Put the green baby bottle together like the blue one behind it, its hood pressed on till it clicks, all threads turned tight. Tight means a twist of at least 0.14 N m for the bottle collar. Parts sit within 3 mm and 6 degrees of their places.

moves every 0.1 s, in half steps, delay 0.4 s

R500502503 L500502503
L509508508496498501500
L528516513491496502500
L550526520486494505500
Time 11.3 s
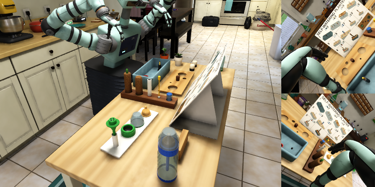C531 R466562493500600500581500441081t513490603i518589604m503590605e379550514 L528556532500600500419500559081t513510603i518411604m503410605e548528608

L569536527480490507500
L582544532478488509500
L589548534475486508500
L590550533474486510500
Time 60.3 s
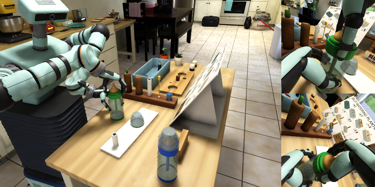C531 R469602425499600500599501512051t511507605i518570605m503571605e401567363 L468618425555551434423500436053t513492604i518427605m503426605e452556488

R506502495498596501500t503515499i500492500m500496500
R505502496496584501500t501505500i500497500m500499500
R505502496496566501500t500499500i500501500m500501500
R505502496498538501500t500499500i500501500m500501500e497452545
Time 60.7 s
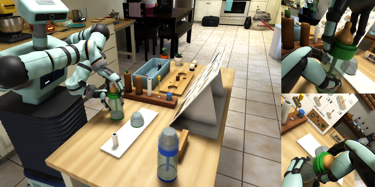C531 R470602425500600501575501434051t512507605i518570605m503571605e412551378 L468618425555551434423500436053t513492605i518427605m503426605e452556488

R503502497498508501500t500498500i500502500m500502500
R502502499500474500500t501498500i500502500m500502500e478482487
R502504499501446502500t501496500i500504500m500504500
R502504499501424502500i500504500
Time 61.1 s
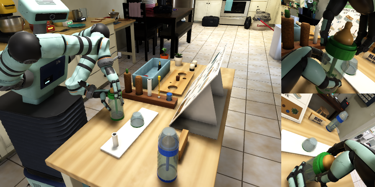C531 R470602425500600500537500407054t511505605i518572606m503573605e416543389 L468618425555551434423500436053t513492604i519427605m503426605e452556488

R503504500500410500500t500498500e464556417
R502504499500404500500t500499500i500502500m501501500
R500504497501404502500t501500500
R499502498503402500500 Lt505453482m501518496
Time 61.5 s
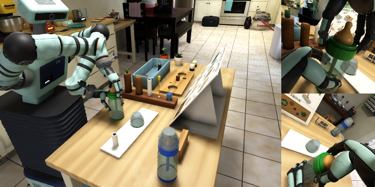C531 R470602425500600500566500425062t512502605i518576606m503577605e413546382 L468618425555551434423500436053t513492604i519427605m503426605e452556488

R499502498503402500500
R500504497503402500500
R502504496503402500500
R502502496503402500500
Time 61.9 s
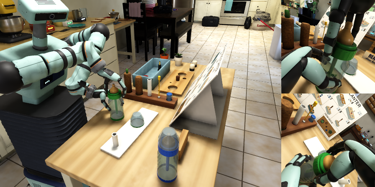C531 R469602425499600500598501479064t512501605i518577606m504577605e407558370 L468618425555551434423500436053t513492604i519427605m503426605e452556488

R502502496501402502500
R502504496501404502500
R502504496503406500500t500502500i500499500m500497500
R502502496503416500500t500507500i500493500m500492500
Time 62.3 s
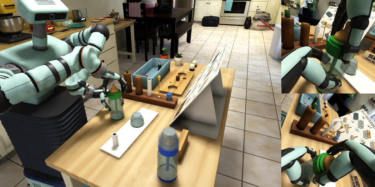C531 R469602425500600499586501551064t513501605i518578606m504577605e400569362 L468618425555551434423500436053t513492604i519427605m504426605e452556488

R502502496501432502500t500501500i500501500m500500499
R502502499501460502500t500505500i500498500m500500499
Rt500511500i500495500m500499500
Rt500518499i500489500m500495500
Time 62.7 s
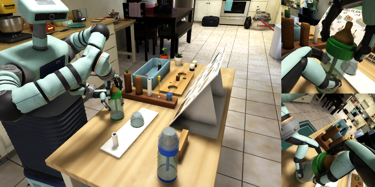C531 R468602425501600500524500597059t513503605i518575606m504574605e407578365 L468618425555551434423500436053t513492604i519427605m504426605e452556488

Rt500516499
R504504499498504501500t500518498i499489499m500493499
R504504499498528501500m500493499
R504504499498556501500t501518498
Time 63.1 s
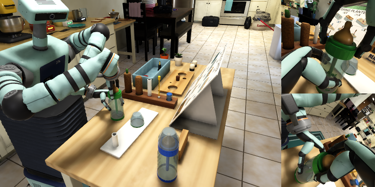C531 R468602425500600501507499600053t513507605i518572606m504573605e411579367 L468618425555551434423500436053t513492604i519427605m504426605e452555488

R504504499498580501500t501519498
R504504499500598500500
R504504499500604497500
R504504499500606497500
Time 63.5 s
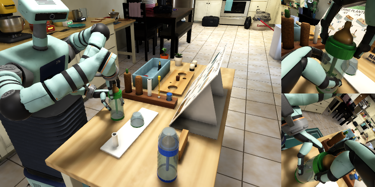C531 R468602425500600499528501596052t513507605i518571606m503572605e407578365 L468618425555551434423500436053t514492604i519427605m504426605e452556488

R506504498500606500500
R506504498500606500500
R506504498499608498500
R507504496499608498500
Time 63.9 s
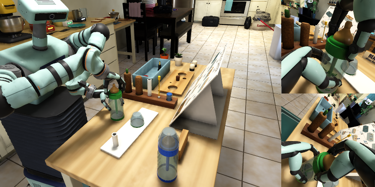C531 R469602425499600499582501557052t513507605i517571605m503572605e401572361 L468618425555551434423500436053t514492604i519427605m504426605e452556488

R507504496497606500500
R506502495497604500500 Lt505453482i498534492
R506502495497594500500
R506502495498578501500
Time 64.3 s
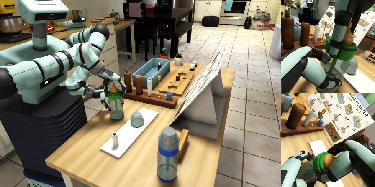C531 R469602425499600500598501480052t512507605i517571605m503572605e404561366 L468618425555551434423500436053t513492604i519427605m504426605e452556488

R503502495498562501500t506518498
R503502495498546501500t511518498e501448555
R503502497498526501500t514519498
Rt516519498
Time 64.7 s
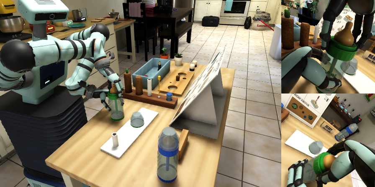C531 R470602425500600500559500420052t507507604i519571606m504573605e413547382 L468618425555551434423500436053t513492604i518427605m504426605e452556488

R504502499t517519498
hold
hold
hold
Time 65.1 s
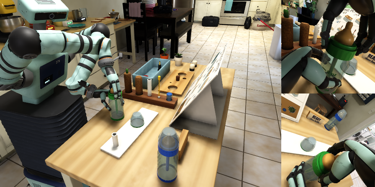C531 R470602424500600500536500407051t506508604i519571606m504572605e416540392 L468618425554551433423500437053t513492604i518427605m504426605e452555489

R503500497t504509500i498495500m500496500 Lt507453482
Rt499500500i500499500m500499500
Rt500499500i500501500m500501500
R503498497t500499500i500502500m500502500
R503482497500492500500t501499500i500503500m500503500
R502466499502478499500t501498500i500503500m500503500
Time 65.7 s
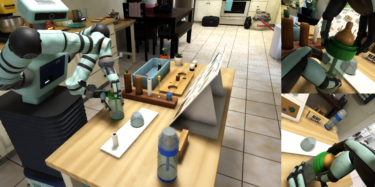C531 R470602424499600500536500407052t512507604i519571606m503573605e416540392 L468618425555551433423500437053t513492604i518427605m504426605e452555488

R502458499502452499500t501492500i499507500m500507500
R503454497500426500500t501493500m500505500
R506452495501414502500t501496500m500503500
R511456491501412502500
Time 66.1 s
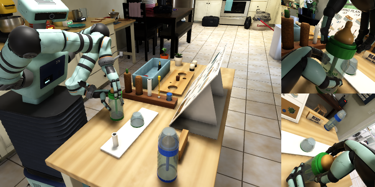C531 R470600424499600499538500407057t511504604i519573606m503575605e415539392 L468618425555551434423500436053t515493604i518427605m504427605e452555488

R522472483502412499500 Lt503453483
R535490477502412499500
R540512473501412502500
R540530473501412502500
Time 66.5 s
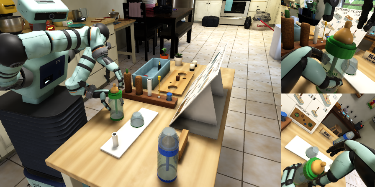C531 R470589424500600500577500437070t512498604i518580606m503580605e408543379 L468618425555551434423500436053t515492604i518427605m504427605e452556488

R538536474503412500500i499500500
R538540474503416500500
R546552470502440499500
R552562465502468499500
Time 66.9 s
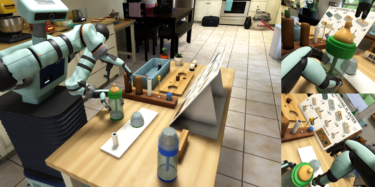C531 R477586420499600499600501507070t513498604i518580606m503580605e404561366 L468618425555551434423500436053t515493604i518427605m504427605e452555488

R546568470
R534568478499496498500 Lt502453483i499533493m500518497
R521558484
R511546491
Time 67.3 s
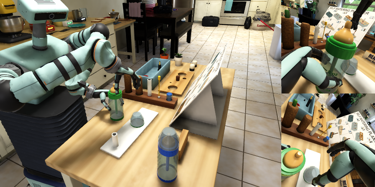C531 R486596414500600500583500556070t513498604i517580606m503580605e409574367 L468618425555551434423500436053t515493604i518427605m504427605e452555488

R505528496
R503512497
hold
hold
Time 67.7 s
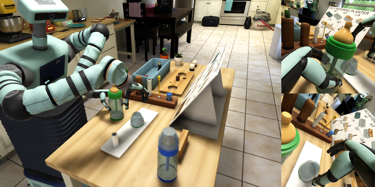C531 R491607410500600500581500559070t513498604i517580606m503580605e411580367 L468618425555551434423500436053t514493604i517427605m503427605e452555488

R506522500
R507542502503500500500
R506556500
R504562499
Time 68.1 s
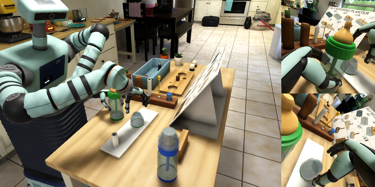C531 R491611410500600499581500559070t513498604i517580606m503580605e410582367 L468618425555551434423500436053t514492604i517427605m503427605e452555488

R504554499
R503540497t500503500i500499500m500497500
R503524497t500509500i500493500m500492500
R503512497t500512500i500489500m500488500
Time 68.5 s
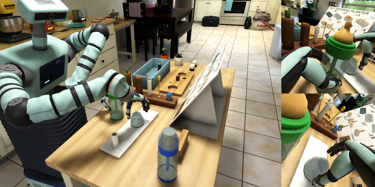C531 R492621411500600501581500559070t513498604i517580606m503580605e410587367 L468618425555551434423500436053t514492604i517427605m503427605e452555488

Rt500512500i500490500m500488500 Lt502453483m501518496
Rt500502500i500490500m500495500
Rt501517499m500496499
Rt502536493i500482498m500491498
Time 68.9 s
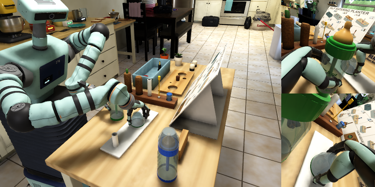C531 R492627411500600501581500559059t513503605i517576606m503575605e410590367 L468618425555551434423500436053t514492604i517427605m503427605e452555488

Rt504549484i499474494m501486497
Rt504546484i499472493m501485496
R503500497t505546482i499469491m501481495
R503484497498502501500t504544482m500480495
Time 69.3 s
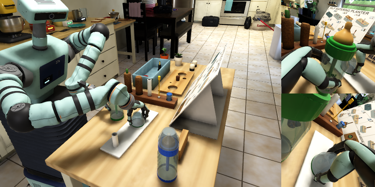C531 R492627411500600501581500559051t513506605i518570606m503570605e410590367 L468618425555551434423500436053t512492604i517427605m504427605e452555488

R503462497498504501500m500481495
R503438497500506500500
R503418500500508500500
R495406504500510500500
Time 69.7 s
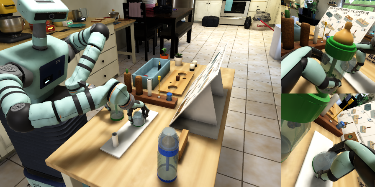C531 R492626411500600500581500559045t513512605i517569606m503570605e410590367 L468618425555551434423500436053t512492604i517427605m504427605e452555488

R484402509501512502500t504543483i501471492m501483496
R468406521501510502500
R456412528500510500500t504542484i500472493
R447420534500510500500
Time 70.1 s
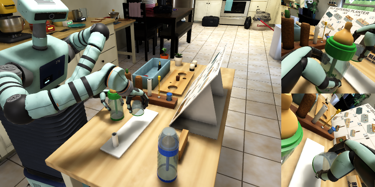C531 R492610411500600500584500554045t513511605i516569605m502569605e411583367 L468618425555551434423500436053t512492604i517427605m504426605e452555488

R441428536501510502500t504541485i499473493m501484496
R441458536501510502500
R445494535500510503500
R468534521500508503500t503540485e472484487
